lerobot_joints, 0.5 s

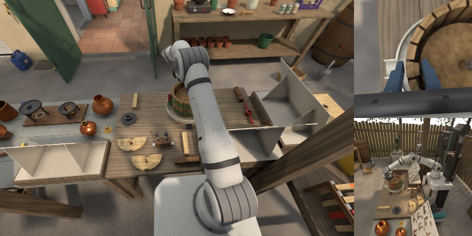R joints -10 60 61 -29 68 -67, 749 20 179, -1 -46 -89, -100 0 1, 29. Torso joints 556. Base. Head -5 53. Camera -2 144 819, 60 -5 -80, -8 -100 0
{"j1.pos": -10.0, "j2.pos": 59.8, "j3.pos": 61.1, "j4.pos": -29.1, "j5.pos": 67.6, "j6.pos": -67.0, "grip.pos": 27, "t1.pos": 556.1, "forward.pos": 0.0, "left.pos": 0.0, "turn_left.pos": 0.0, "pan.pos": -4.7, "tilt.pos": 53.2}

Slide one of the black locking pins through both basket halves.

{"j1.pos": -11.3, "j2.pos": 58.1, "j3.pos": 59.4, "j4.pos": -28.2, "j5.pos": 71.3, "j6.pos": -67.7, "grip.pos": 27, "t1.pos": 556.1, "forward.pos": 0.2, "left.pos": 0.0, "turn_left.pos": 0.0, "pan.pos": -4.8, "tilt.pos": 53.2}
